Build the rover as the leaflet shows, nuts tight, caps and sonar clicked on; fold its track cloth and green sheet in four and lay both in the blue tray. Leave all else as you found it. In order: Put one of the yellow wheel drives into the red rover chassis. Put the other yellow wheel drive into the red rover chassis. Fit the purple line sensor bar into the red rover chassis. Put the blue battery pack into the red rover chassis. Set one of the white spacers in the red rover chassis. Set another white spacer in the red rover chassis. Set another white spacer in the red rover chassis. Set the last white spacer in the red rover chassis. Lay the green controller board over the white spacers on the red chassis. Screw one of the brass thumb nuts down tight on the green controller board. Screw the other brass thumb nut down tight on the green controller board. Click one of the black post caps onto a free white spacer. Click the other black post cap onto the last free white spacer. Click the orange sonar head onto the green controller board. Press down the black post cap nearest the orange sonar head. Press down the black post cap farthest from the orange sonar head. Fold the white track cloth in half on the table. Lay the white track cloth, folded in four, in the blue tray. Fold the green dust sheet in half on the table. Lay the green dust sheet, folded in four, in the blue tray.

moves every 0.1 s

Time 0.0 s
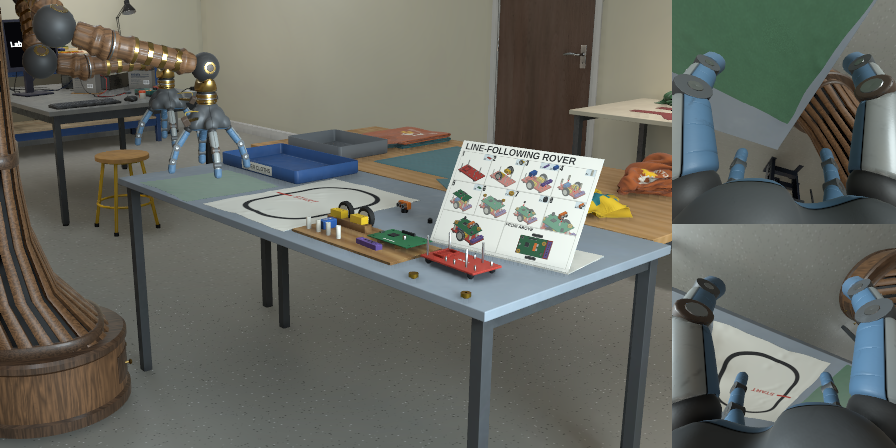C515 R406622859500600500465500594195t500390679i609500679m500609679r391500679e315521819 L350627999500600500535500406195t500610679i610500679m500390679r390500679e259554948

R499499501 L499499501
B500499500
B501496501
B501492502
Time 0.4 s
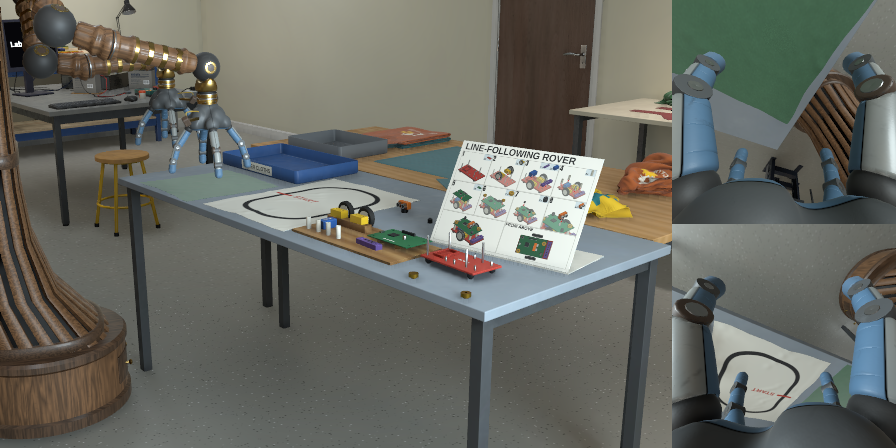C515 R407622859500600500465500594195t500390679i609500679m500609679r391500679e316521818 L350627998500600500535500406195t500610679i610500679m500390679r390500679e259554948

B502489503
R499499499 L499500499 B503485505
B503481506
B503478506
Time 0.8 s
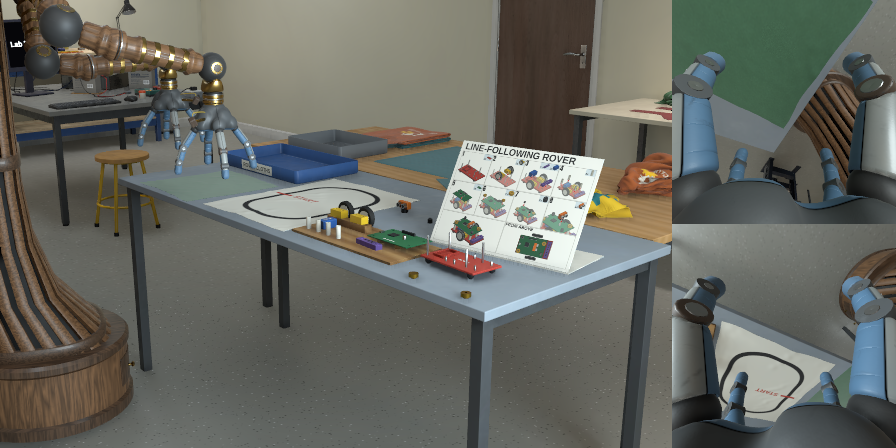C515 R412622855500600500464500593195t500390679i609500679m500609679r391500679e321521814 L354627993500600500536500407195t500610679i610500679m500390679r390500679e263554942

B504475507
B505471508
B506468509
B506466510
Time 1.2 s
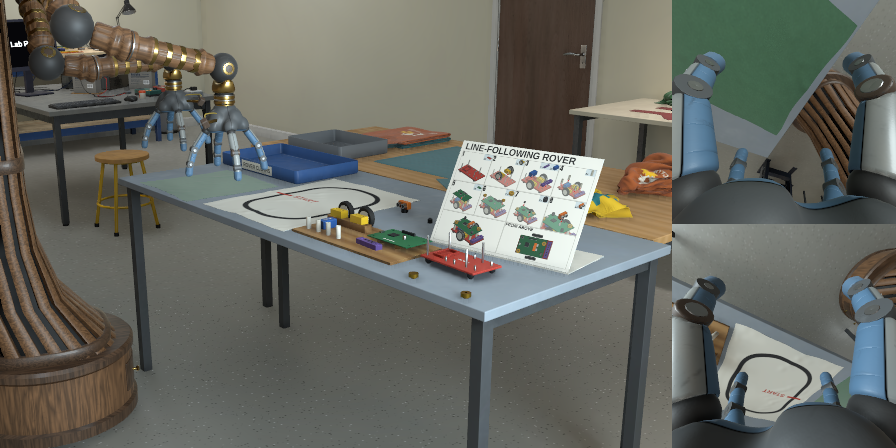C515 R421622848500600500461500592195t500390679i609500679m500609679r391500679e331521805 L359627985500600500539500408195t500610679i610500679m500390679r390500679e269554932

B506463511
B507460511
B507458512
B507456512
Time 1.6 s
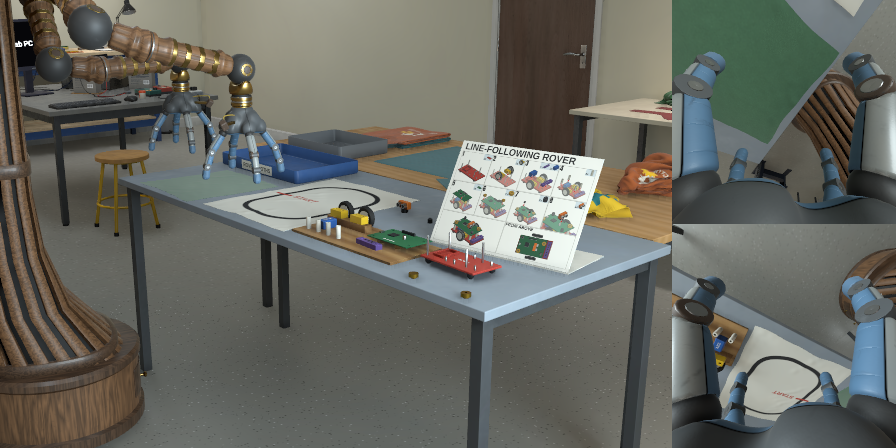C515 R435622839500600500458500591195t500390679i609500679m500609679r391500679e345521793 L368627974500600500542500409195t500610679i610500679m500390679r390500679e279554918

B508454513
B509453514
B509451514
B508450514
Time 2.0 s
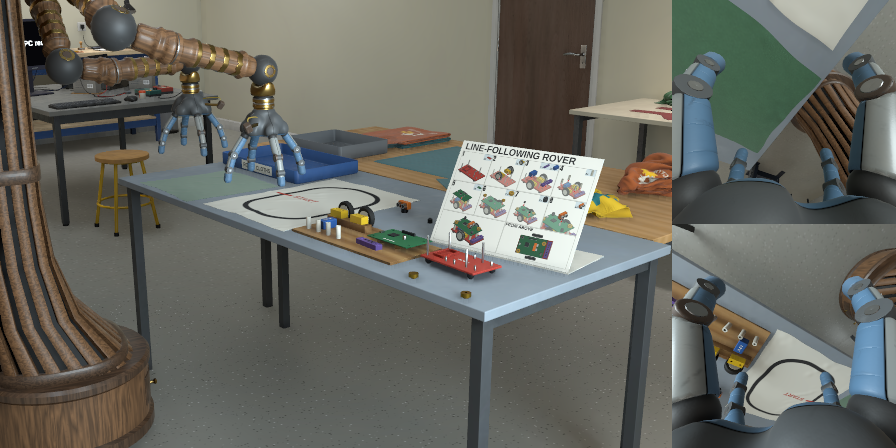C515 R451622829500600500454500589195t500390679i609500679m500609679r391500679e363521780 L378627961500600500546500411195t500610679i610500679m500390679r390500679e292554902

B508449515
B509449515
B509448514
B509448514
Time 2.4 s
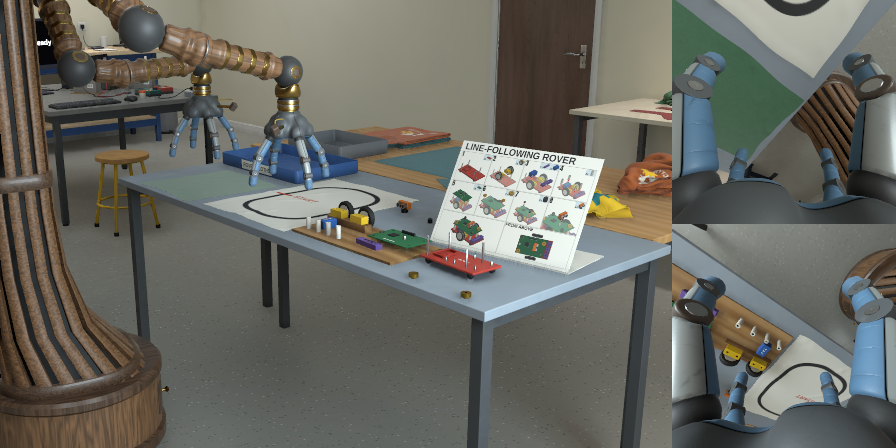C515 R469622819500600500450500587195t500390679i609500679m500609679r391500679e383521766 L390627947500600500550500413195t500610679i610500679m500390679r390500679e307554885

B509449515
B509450515
B509450514
B509451514
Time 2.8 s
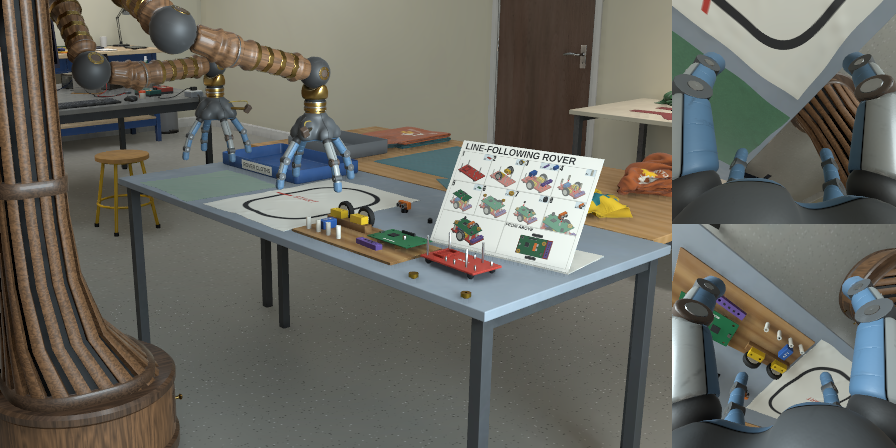C515 R487622811500600500446500584195t500390679i609500679m500609679r391500679e404521753 L402627935500600500554500416195t500610679i610500679m500390679r390500679e322554869

B508453514
B508454513
B508456512
B507458512
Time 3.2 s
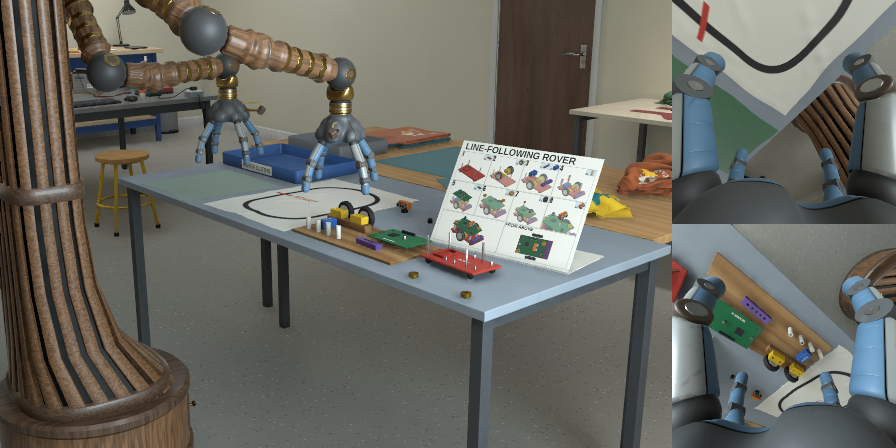C515 R503622803500600500443500582195t500390679i609500679m500609679r391500679e423521743 L414627924500600500557500418195t500610679i610500679m500390679r390500679e336554854

B506460512
B506463511
B506466510
B506469509
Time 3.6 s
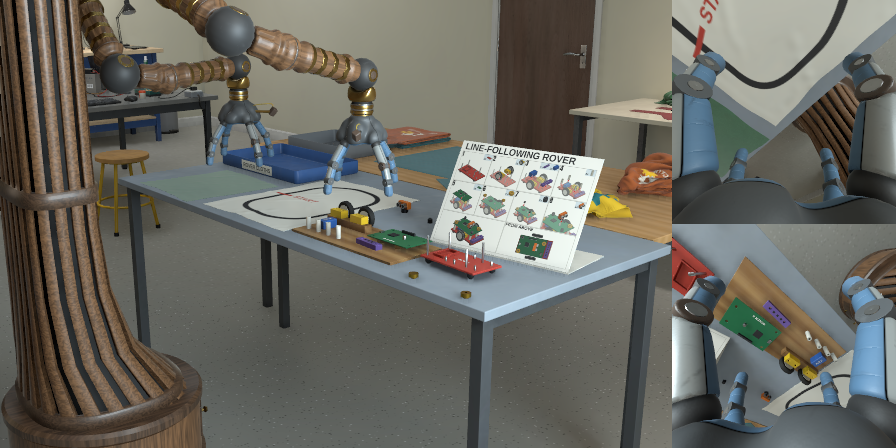C515 R516622798500600500440500580195t500390679i609500679m500609679r391500679e439521734 L423627916500600500560500420195t500610679i610500679m500390679r390500679e349554843

B505472508
B504475507
B503478506
B503481505
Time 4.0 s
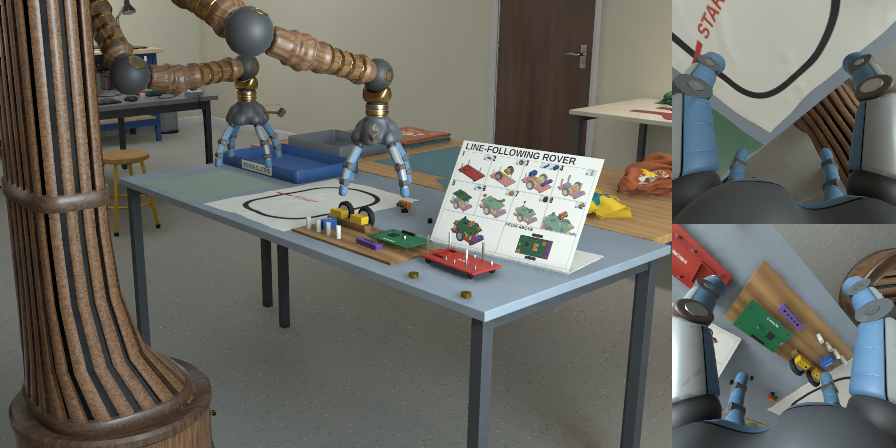C515 R525622795500600500439500579195t500390679i609500679m500609679r391500679e450521729 L430627911500600500561500421195t500610679i610500679m500390679r390500679e357555836

B503485504
B502489503
B501493502
B500496501
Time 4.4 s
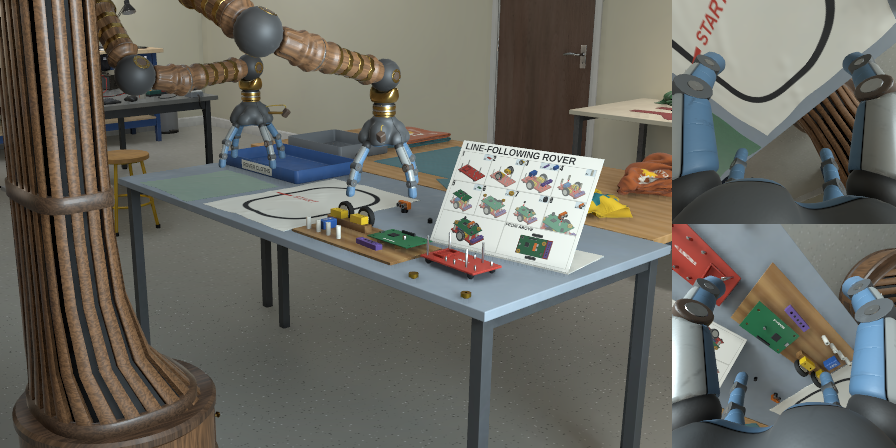C515 R529622794500600500438500578195t500390679i609500679m500609679r391500679e455521727 L432627909500600500562500422195t500610679i610500679m500390679r390500679e361555833

hold
hold
hold
hold
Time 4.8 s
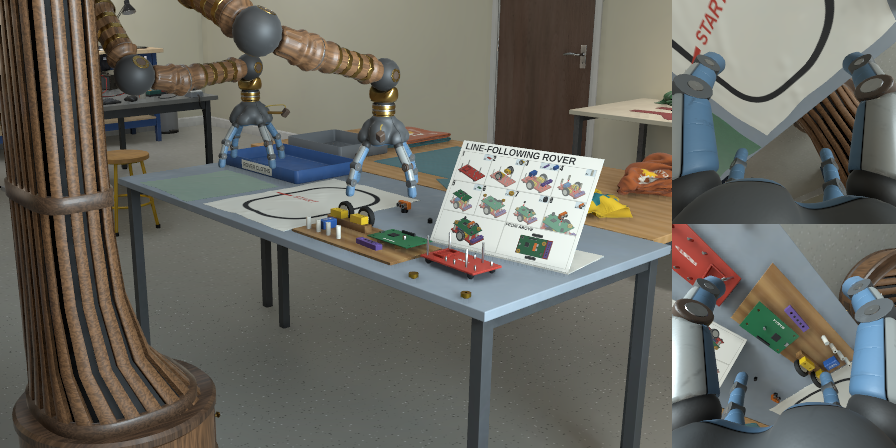C515 R529622794500600500438500578195t500390679i609500679m500609679r391500679e455521727 L432627909500600500562500422195t500610679i610500679m500390679r390500679e361554832

hold
B500499500
B500497500
B501493500
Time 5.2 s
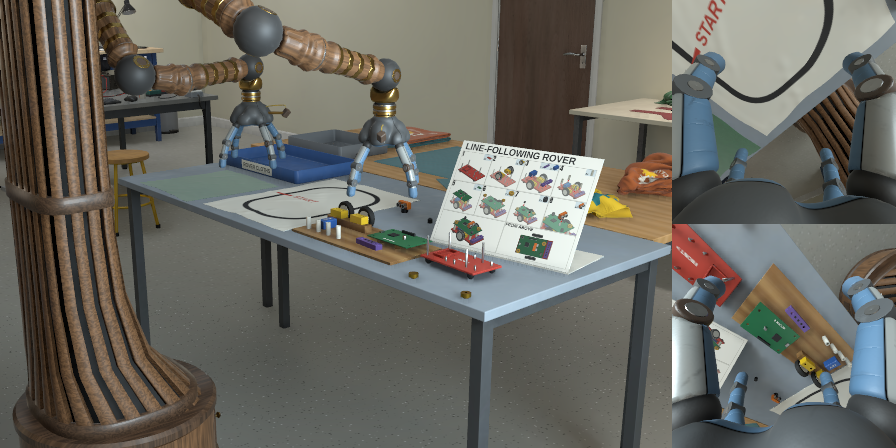C515 R529622793500600500438500578195t500390679i609500679m500609679r391500679e455521726 L433627908500600500562500422195t500610679i610500679m500390679r390500679e362554832

B501490500
B501487500
B501483501
B502480501
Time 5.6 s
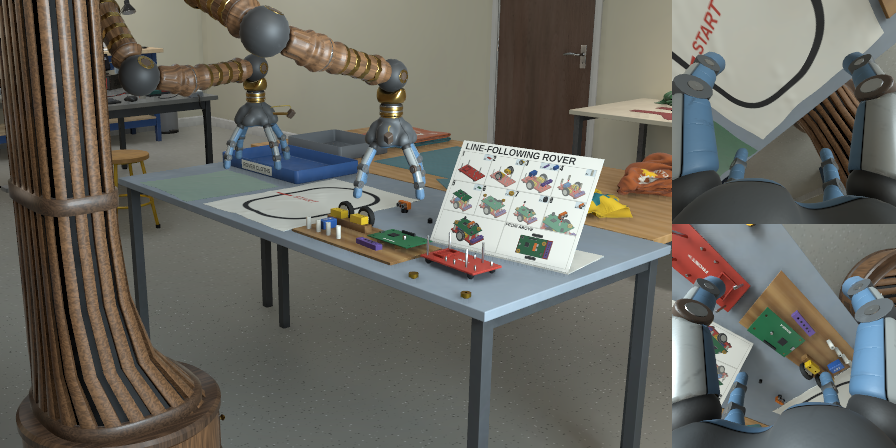C515 R534622788500600500438500578195t500390679i609500679m500609679r391500679e459521722 L437627903500600500562500422195t500610679i610500679m500390679r390500679e366554828

B502477500
B502474500
B502471501
B502469501
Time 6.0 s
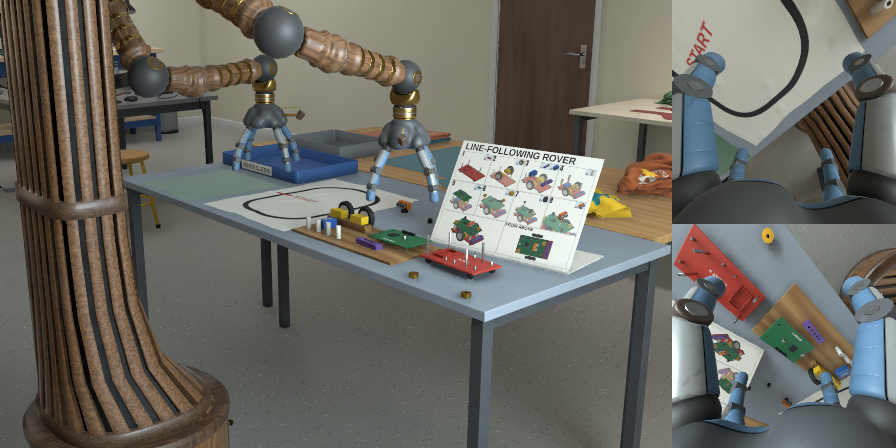C515 R542622780500600500438500578195t500390679i609500679m500609679r391500679e467521714 L445627895500600500562500422195t500610679i610500679m500390679r390500679e373554819

B503466500
B503464500
B503462501
B503459501
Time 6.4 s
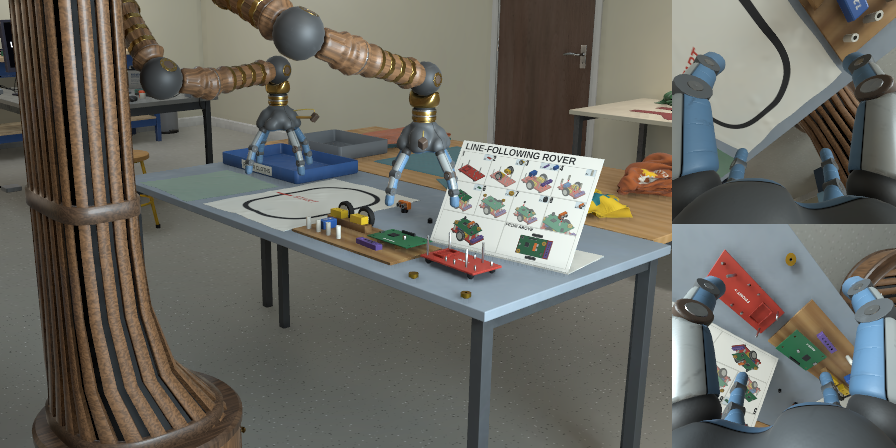C515 R554622768500600500438500578195t500390679i609500679m500609679r391500679e478521703 L457627883500600500562500422195t500610679i610500679m500390679r390500679e384554808

B504457501
B504455501
B504454501
B504452501
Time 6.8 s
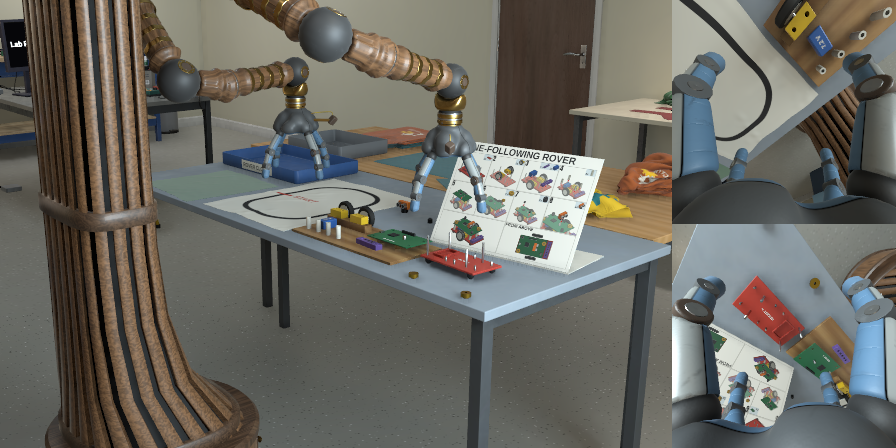C515 R568622754500600500437500578195t500390679i609500679m500609679r391500679e492521688 L470627868500600500563500422195t500610679i610500679m500390679r390500679e398554793

B504451501
B504450501
B504449501
B504448501
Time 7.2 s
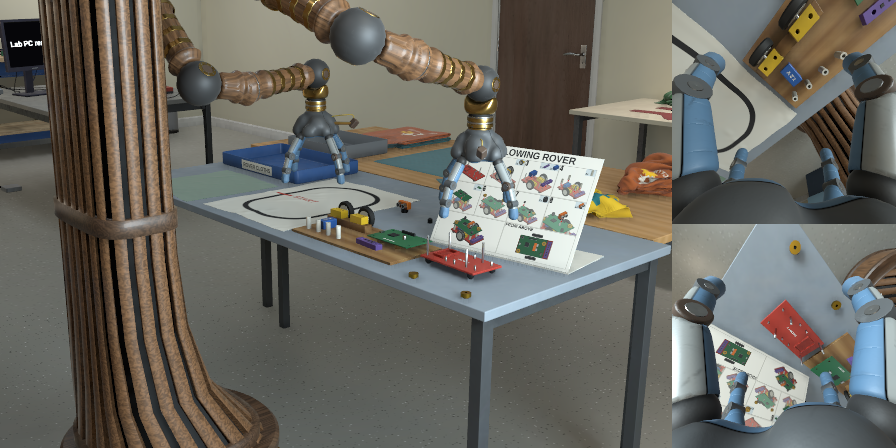C515 R583622738500600500437500578195t500390679i609500679m500609679r391500679e508521673 L486627852500600500563500422195t500610679i610500679m500390679r390500679e413554777

B504448501
B504448501
B504448501
B504448501
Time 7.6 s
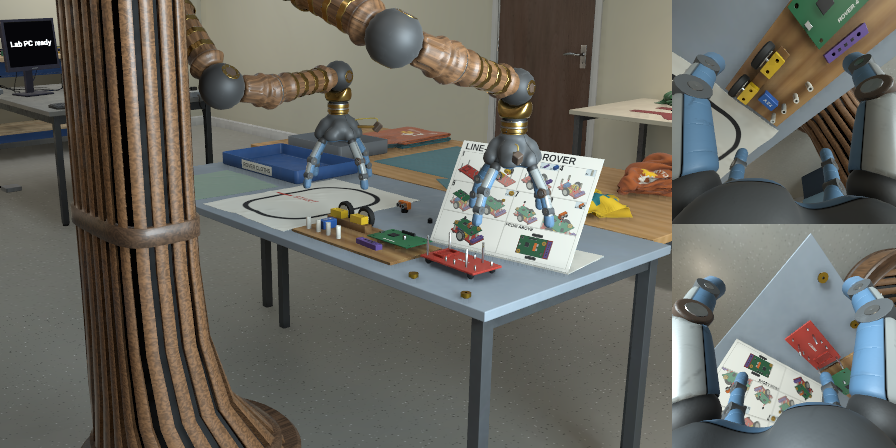C515 R600622722500600500437500578195t500390679i609500679m500609679r391500679e525521656 L502627836500600500563500422195t500610679i610500679m500390679r390500679e430554760

B504448501
B504449501
B504450501
B504451501
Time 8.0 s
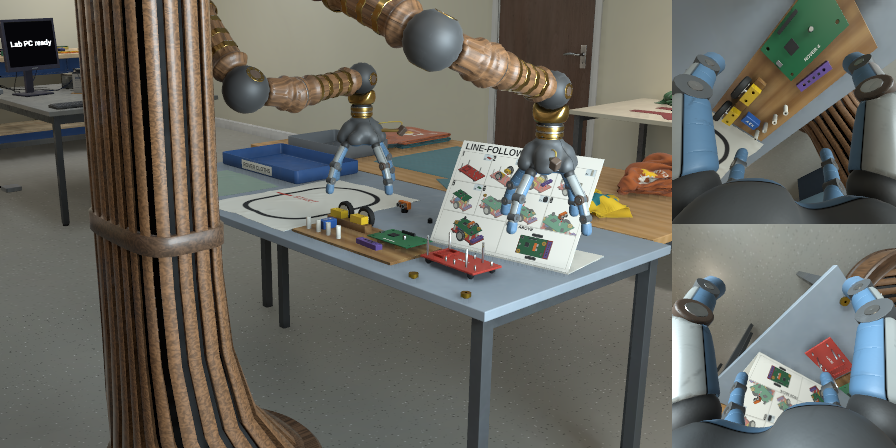C515 R616622706500600500437500577195t500390679i609500679m500609679r391500679e541521640 L517627819500600500563500423195t500610679i610500679m500390679r390500679e445554744

B504452501
B504454501
B503456501
B503457501
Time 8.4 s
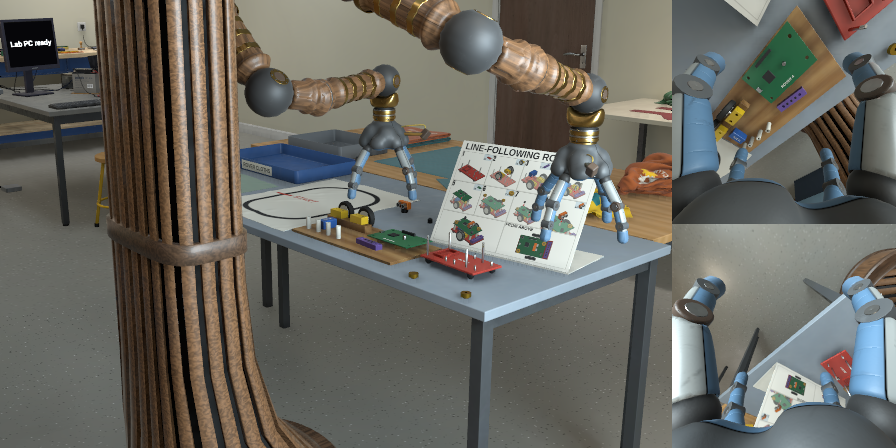C515 R630622692500600500436500577195t500390679i609500679m500609679r391500679e556521625 L531627805500600500564500423195t500610679i610500679m500390679r390500679e460554729

B503459501
B503462501
B503464500
B503466500
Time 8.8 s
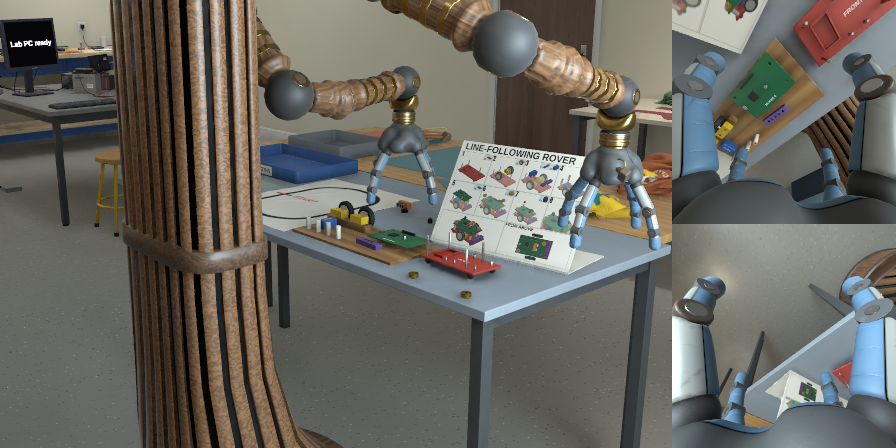C515 R642622680500600500436500577195t500390679i609500679m500609679r391500679e568521613 L543627793500600500564500423195t500610679i610500679m500390679r390500679e472554717

B503469501
B503472501
B502474500
B501477500
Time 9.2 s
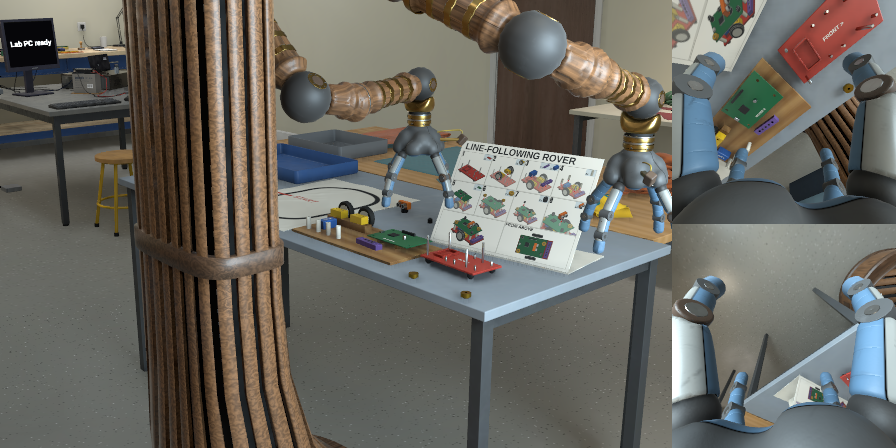C515 R651622672500600500436500577195t500390679i609500679m500609679r391500679e577521604 L551627784500600500564500423195t500610679i610500679m500390679r390500679e481555707

B501480501
B502484501
B501487500
B501490500
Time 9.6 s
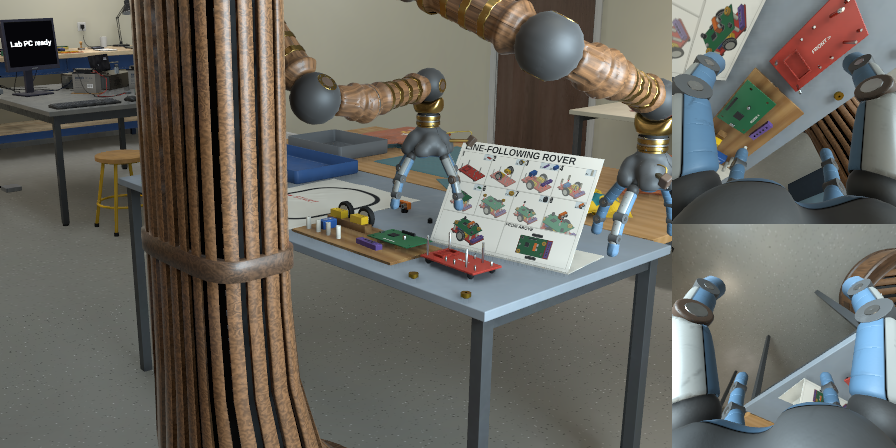C515 R655622667500600500436500577195t500390679i609500679m500609679r391500679e583521599 L556627780500600500564500423195t500610679i610500679m500390679r390500679e486555702

B501493500
hold
hold
hold
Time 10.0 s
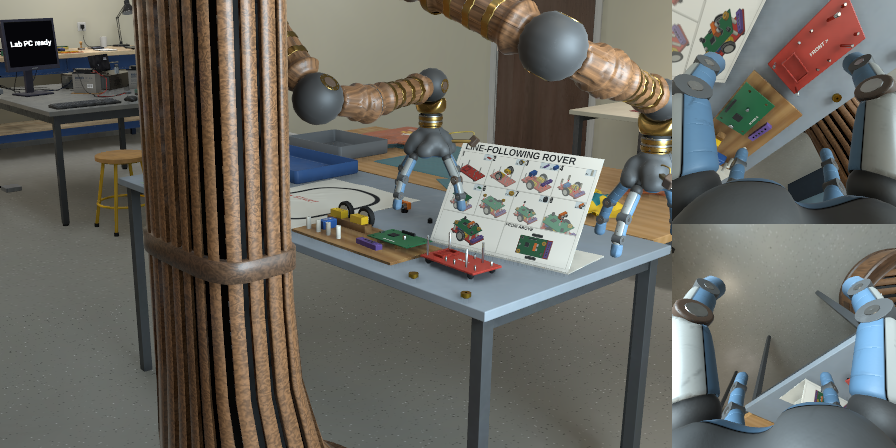C515 R656622666500600500436500577195t500390679i609500679m500609679r391500679e584521597 L557627779500600500564500423195t500610679i610500679m500390679r390500679e488555701

hold
Li507500497r493500497
Li519500491r481500491
Li525500487r475500487
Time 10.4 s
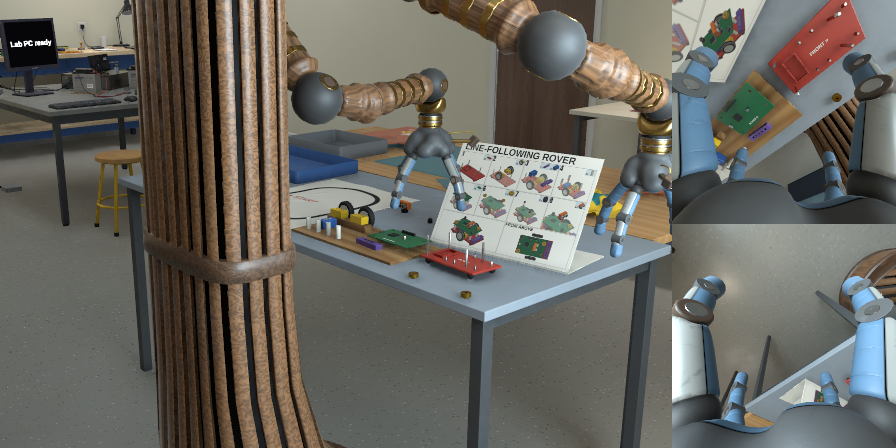C515 R656622666500600500436500577195t500390679i609500679m500609679r391500679e584521597 L557627779500600500564500423195t500610679i622500674m500390679r378500674e488554701

Li522500487r478500487
Li516500489r484500489
Li511500491r488500491
Li508500494
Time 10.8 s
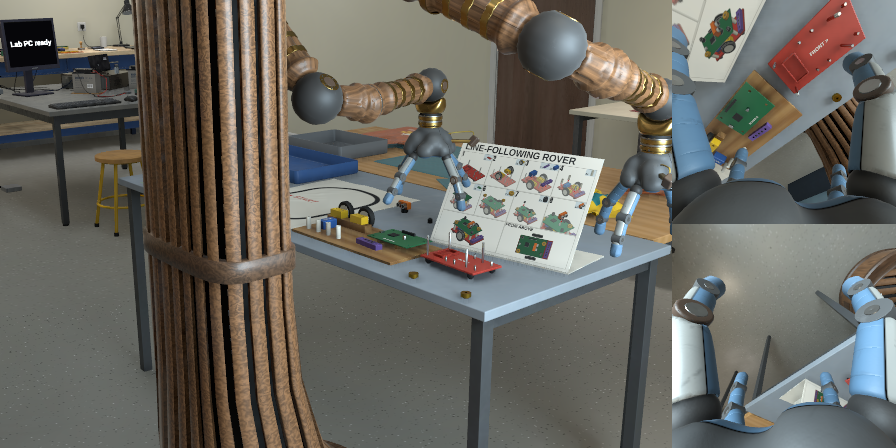C515 R656622666500600500436500577195t500390679i609500679m500609679r391500679e584521597 L557627779500600500564500423195t500610679i643500660m500390679r356500659e488554701

hold
L498500501500501500500t500497500m500504500r499500499
L497500503500504500500t500491500m500509500
L495500506500508500500t500488500m500512500
